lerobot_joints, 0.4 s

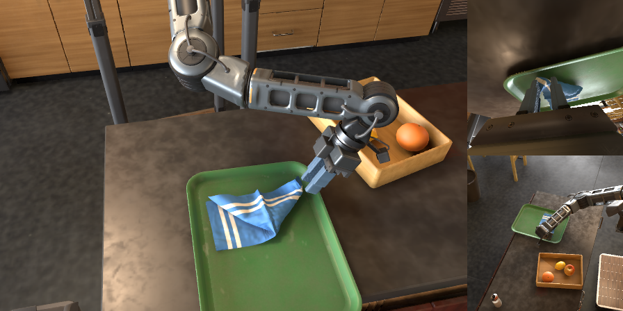R joints 18 58 -82 79 44 -115 158, 851 118 49, -4 -45 -89, 98 -19 6, 24. Torso joints 478. Camera 1357 -229 750, -65 22 -72, 31 95 0
{"j1.pos": 18.1, "j2.pos": 58.1, "j3.pos": -82.3, "j4.pos": 79.5, "j5.pos": 44.3, "j6.pos": -114.8, "j7.pos": 157.6, "grip.pos": 25, "t1.pos": 478.2}

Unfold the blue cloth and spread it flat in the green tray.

{"j1.pos": 28.0, "j2.pos": 57.1, "j3.pos": -81.9, "j4.pos": 90.5, "j5.pos": 46.9, "j6.pos": -110.4, "j7.pos": 163.0, "grip.pos": 25, "t1.pos": 477.8}
